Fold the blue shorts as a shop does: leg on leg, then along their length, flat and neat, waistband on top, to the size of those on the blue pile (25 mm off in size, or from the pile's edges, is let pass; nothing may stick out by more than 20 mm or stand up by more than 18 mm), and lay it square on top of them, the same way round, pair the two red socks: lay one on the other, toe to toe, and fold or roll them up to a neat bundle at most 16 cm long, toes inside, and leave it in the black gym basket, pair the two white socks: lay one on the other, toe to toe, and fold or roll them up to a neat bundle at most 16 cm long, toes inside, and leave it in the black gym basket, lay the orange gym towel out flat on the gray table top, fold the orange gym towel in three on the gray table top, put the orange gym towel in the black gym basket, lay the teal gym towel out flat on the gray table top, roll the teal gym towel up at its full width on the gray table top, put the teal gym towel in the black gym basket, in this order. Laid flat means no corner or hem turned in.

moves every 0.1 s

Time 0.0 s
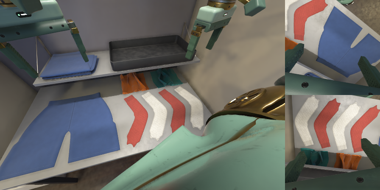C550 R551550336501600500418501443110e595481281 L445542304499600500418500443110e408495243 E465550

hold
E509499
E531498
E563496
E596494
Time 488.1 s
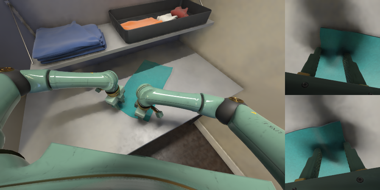C556 R498642305490599504458500409040e572580282 L465641321509599496542499591041e396562298 E509556

R499502497 L498503496
R499502497500500500495 L498503496500500500495
R499503496 L498502495
R499502496499500500495 L498502496499500500495
R499502496 L498503496
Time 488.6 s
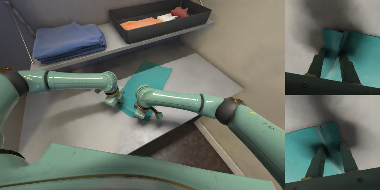C556 R497642304490599505458500409030e572580282 L465641319510599496542499591031e396562297 E509556

R499503497500501500495 L498503496499500501495
R499503497 L498502496
R499502496499500500495 L498503496500500500495
R499503496 L498503496
R499503497500500500495 L498502496499500500495
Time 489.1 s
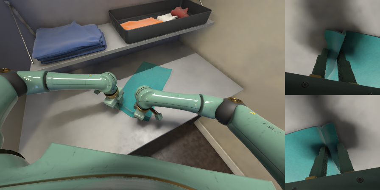C556 R497642303491599505458500409017e571581282 L464641318510599496542499591017e395562297 E509556

R499502496 L498503496
R499503496499500500494 L498503496499500500495
R499503496 L498502495
R499502496499500500496 L498503495500500501495
R499503496 L498503496
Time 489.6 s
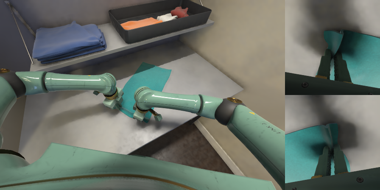C556 R496642301491599504458500409008e571581282 L464641317509600497542499591009e394562296 E509556

R499503496500500500497 L497503496499500500496
R499502496 L497503496
R499502496 L498502496
R499503497 L498503496
hold
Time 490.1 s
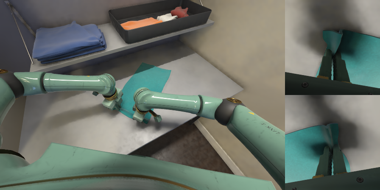C556 R496642300491599505458500409005e571581282 L463641316510599496542499591006e393562295 E509556

R499502498499500500507 L499502498499500501506
hold
L499503499500500500500
hold
R500503499
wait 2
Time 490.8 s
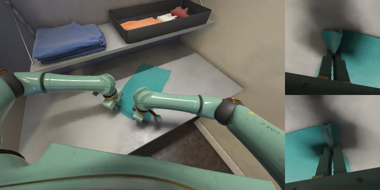C556 R496642300491599504458500409006e571581282 L463641316510599496542499591006e393562295 E509556

R500498500498500502500 L499499499497500501500
R501494501495500503500 L499495499494500502500
R501493502493500503500 L500493500493500503500
R501492502492500503500 L500492501492500504500
R501491502492500504500 L501492502491500504500
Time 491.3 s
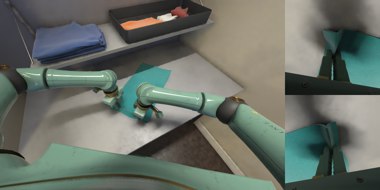C556 R496639301486599495458490410005e572579282 L463638316505599486542510590005e396560298 E509556

R502492502491500505500 L501492503491500505500
R502493503490500505500 L502493504490500505500
R502495504489500505500 L502494504489500505500
R502496505489500505500 L502497504489500506500
R502498505489500506500 L502498505489500506500
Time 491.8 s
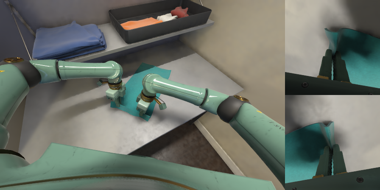C556 R497636303477594476460469414005e573578283 L464635318496594467540532586005e406558304 E509556

R502499505488500506500 L503498506488500505500
R502498505488500505500 L503499506488500505500
R503498505489500505500 L503499506489500506500
R503499506490500505500 L503499506490500506500
R503501505490500505500 L503500505490501505500
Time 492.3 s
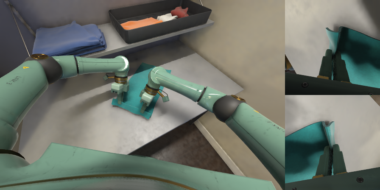C556 R499635306468584457464447423005e570579283 L465634321487584447535554577005e420559309 E509556

R502501504491500504500 L502501505491501504500
R502503504492500504500 L502503504492500504500
R502504504492500504500 L502505503492500504500
R502505503493500503500 L501505503493500504500
R501504502495500502500 L501504503495500503500
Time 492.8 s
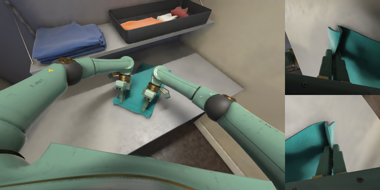C556 R500637309462573444469433433005e563579284 L467636324481573434531568567005e436563310 E509556

R500502500497500501500 L501502501
hold
L500499499500500500500
hold
L500500500
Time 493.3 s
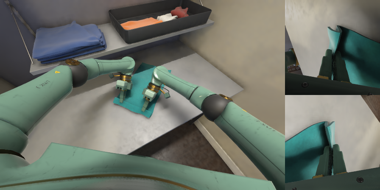C556 R500638309461572442470431435005e561579284 L467637324480571433530570565005e439564310 E509556

hold
R501500501 L501500501
R502500503 L502499502499500500500
R502499504499500500500 L502499503
R502499504 L502499504
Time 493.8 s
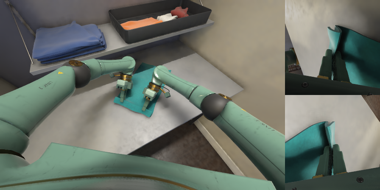C556 R500638310461571441470430435005e560578285 L467637325480571432530570564005e442565309 E509556

R502499504499500501500 L502499504499500500500e512507497
R502499503 L502500503e511508496
L501500501
hold
hold
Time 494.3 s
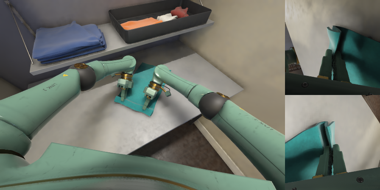C556 R501638312461570441470429436005e558577285 L468637327480570431530571564005e446567308 E509556

R500500500
hold
hold
R499498499502501500510 L500499499501501501510
R498497498503502500512 L500499499503502502500
R499498498504502500500 L499499498504503502500
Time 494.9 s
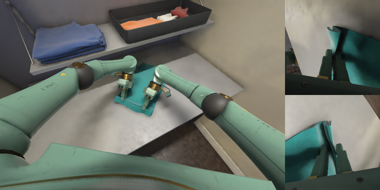C556 R501637312460572444469431434017e561578285 L468636327478572434530570565005e444566309 E509556

R500498499505502500507 L499498498505503501516
R501498500506502500500 L500498499506503501500
R501498501506502500500 L501497501506503500504
R501498502507501499500 L501498502507502500500
R502499504507500497505 L501499503507501499503
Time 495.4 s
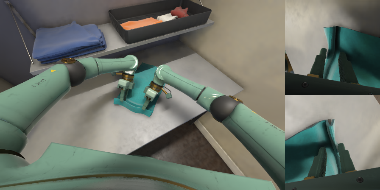C556 R501636312460579454466440427029e569579283 L468636327474579444533562572028e437563310 E509556

R502499505507500496500 L502499505507501497500
R503499506508501496500 L503499507508500496503
R504500506508500496500 L504500507509500496500
R503500505508500496508 L503499506509500496505
R501499503509500496500 L502499504509500496500
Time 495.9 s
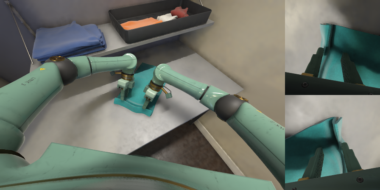C556 R503636315466588467462455419037e572578283 L470636331480588458537547580036e430562310 E509556

R500498502509500496506 L501499502509500495506
R500498500508500497500 L500498499509500495500
R500498498508500497505 L499498498508500496506
R500498497508500496500 L499497498508500496500
R499498497508500496506 L499497497508499496505
